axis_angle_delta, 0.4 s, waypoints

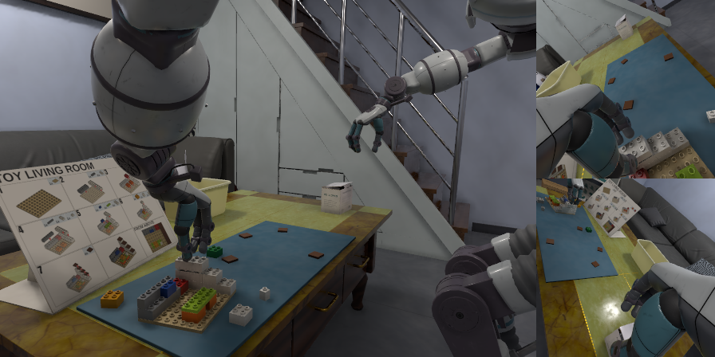R 543 -458 276, 0 0 -100, 70 71 0, 50, tips 22 23 153, 30 93 155, 6 93 154. L 633 364 101, 1 -2 -100, -30 96 -2, 25, tips 22 -35 153, 34 -80 154, 9 -80 155. Camera 105 865 369, 55 -82 -16, -83 -56 1

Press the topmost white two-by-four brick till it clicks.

right position: 0.0 0.0 0.0; gripper: 5.0; thumb: 0.0 0.0 0.0; index: 0.0 0.0 0.0; middle: 0.0 0.0 0.0
left position: 0.0 0.0 0.0; gripper: 1.5; thumb: 0.0 -0.6 0.0; index: 0.0 0.5 0.0; middle: 0.0 0.6 0.0
